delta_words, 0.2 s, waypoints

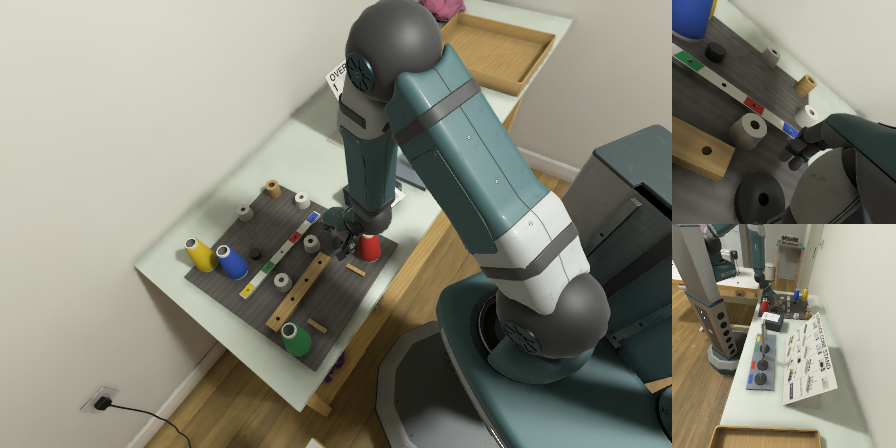R -79 782 464, 0 100 0, -64 0 77, 69, tips 15 5 124, 21 88 125, 4 89 125. Base. Camera 1636, -10 83 54, 99 11 0

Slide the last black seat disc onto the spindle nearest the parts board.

R right 2 down 12 away 3 cw 1t500500500i500499500m500500500 B500500500
